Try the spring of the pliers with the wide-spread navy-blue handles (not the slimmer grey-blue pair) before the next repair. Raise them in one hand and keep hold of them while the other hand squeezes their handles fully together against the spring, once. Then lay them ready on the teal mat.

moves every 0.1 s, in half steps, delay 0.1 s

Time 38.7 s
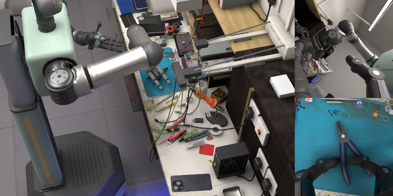C551 R500909622536593511547492412018t500480629i523603628m500516631r477603628e493806554 L441869641561449439427434482069t500513645i523415642m500426647r477415642e330850684

hold
Rm500500499
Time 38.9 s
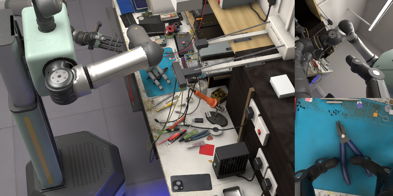C551 R500909622536593511547492412020t500480629i523603629m500518631r477603628e493806554 L441869641561449439427434482069t500513645i523415642m500426647r477415642e330850684

R498494497
R498484497
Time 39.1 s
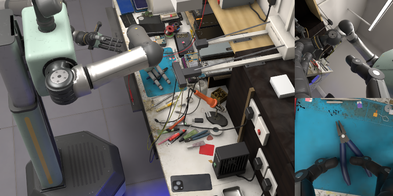C551 R500909622536593511547492412020t500480629i523602629m500518631r477603629e493806554 L441870641561449439427434482069t500513645i523415642m500426647r477415642e330850684

R495472496499500498500
R489464495499500496500
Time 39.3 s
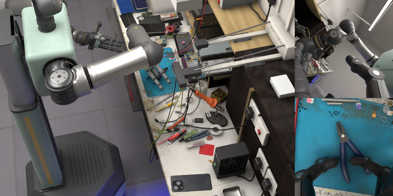C551 R500907622536593511547492412020t500480629i523602629m500518630r477603629e493805553 L441870641561449439427434482069t500513645i523415642m500426647r477415642e330850684

R477456495501500494500
R467444492501500492500e488448511
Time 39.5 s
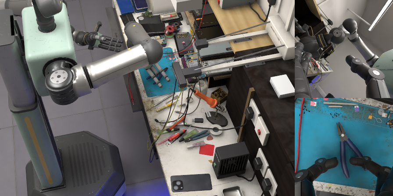C551 R498903622537592510547491412020t500480629i523602629m500518630r477603629e493803554 L441870641561449439427434482069t500513645i523415642m500426647r477415642e330850684

R462438488503500490500e478428521
R460436489502500489500e470420524
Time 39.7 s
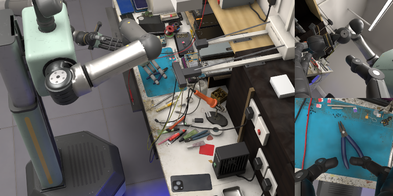C551 R495896621540591511547490412020t500480629i523602629m500518630r477603629e492798554 L441870641561449439427434482069t500513645i523415642m500426647r477415642e330850684

R460436489502500489500e459414529
R459438487503500490500e454414525
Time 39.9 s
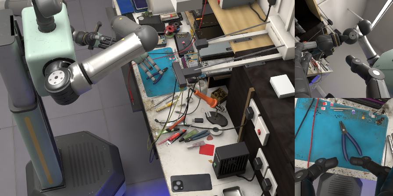C551 R490890620544589512546489412020t500480629i523602629m500518630r477603629e489789557 L441870641561449439427434482069t500513645i523415642m500426647r477415642e330850684

R467450489501502492500
R484476494
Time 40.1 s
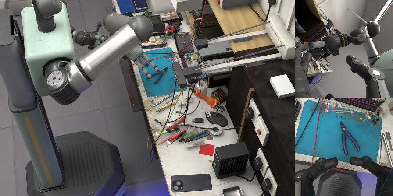C551 R486882619548587513545488412020t500480629i523602629m500518630r477603629e483777560 L441869641561449439427434482069t500513645i523415642m500426647r477415642e330850684

R496494498
hold
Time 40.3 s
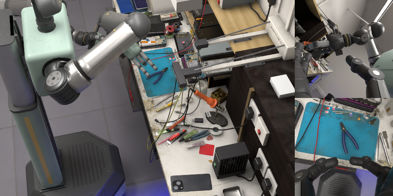C551 R485881619549586513545488412020t500480629i523602629m500518630r477603629e482776560 L441870641561449439427434482069t500513645i523415642m500426647r477415642e330850684

hold
hold
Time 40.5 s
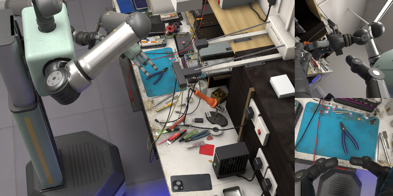C551 R485882619548587513545488412020t500480629i523602629m500518630r477603629e482776560 L441870641561449439427434482069t500513645i523415642m500426647r477415642e330850684

hold
R498498497
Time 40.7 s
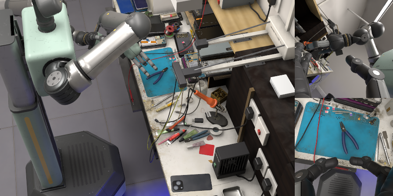C551 R485881619548587513545488412020t500480629i523602629m500518630r477603629e482776560 L441869641561449439427434482069t500513645i523415642m500426647r477415642e330850684

hold
hold
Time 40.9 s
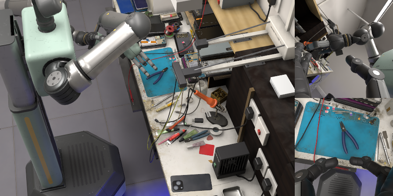C551 R485881619548587513545488412020t500480629i523602629m500518630r477603629e482776560 L441869641561449439427434482069t500513645i523415642m500426647r477415642e330850684

hold
hold
